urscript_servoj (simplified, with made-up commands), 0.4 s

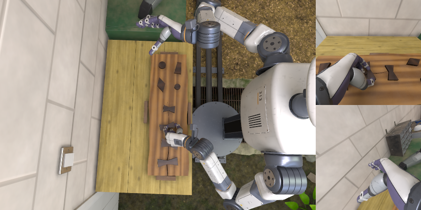R joints 56 46 -28 138 21 -110 126, 537 -251 1280, 82 36 -45, 40 -92 1, 96, tips 15 -12 123, 21 106 124, 4 106 125, -13 107 122, -28 104 102. L joints 6 29 -39 133 9 -73 80, 418 39 932, 8 -60 -80, -97 -23 7, 16, tips 15 -24 124, 15 -67 125, 7 -44 74, -10 -40 66, -21 -39 59. Torso joints 763. Base. Camera 490 116 1974, 0 -17 -98, -100 -2 1
right: servoj([0.9827, 0.8085, -0.4964, 2.4061, 0.3730, -1.9279, 2.2036])
right: rq_move(0)
right: set_thumb([0.015, -0.012, 0.123])
right: set_index([0.021, 0.106, 0.124])
right: set_middle([0.004, 0.106, 0.125])
right: set_ring([-0.013, 0.107, 0.122])
right: set_little([-0.028, 0.104, 0.102])
left: servoj([0.1098, 0.5078, -0.6850, 2.3233, 0.1576, -1.2715, 1.3967])
left: rq_move(212)
left: set_thumb([0.015, -0.024, 0.124])
left: set_index([0.015, -0.067, 0.125])
left: set_middle([0.007, -0.044, 0.074])
left: set_ring([-0.010, -0.040, 0.066])
left: set_little([-0.021, -0.039, 0.059])
set_torso([0.763])
set_base([0.000, 0.000, 0.0000])

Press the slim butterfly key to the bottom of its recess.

left: servoj([0.0967, 0.5062, -0.6858, 2.3370, 0.1583, -1.2805, 1.4037])
left: rq_move(202)
left: set_thumb([0.015, -0.022, 0.124])
left: set_index([0.015, -0.071, 0.125])
left: set_ring([-0.011, -0.040, 0.066])
set_base([0.000, 0.000, 0.0001])
